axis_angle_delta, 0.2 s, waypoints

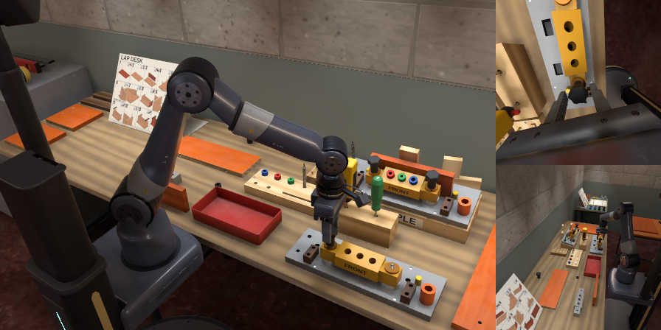R 290 -425 122, 0 0 -100, -99 -15 0, 45. Base. Camera -489 -814 899, 65 53 -55, 58 -81 -9

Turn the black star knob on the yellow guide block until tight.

position: 0.0 0.1 0.0; rotation: -0.08 -0.01 1.00 5.5
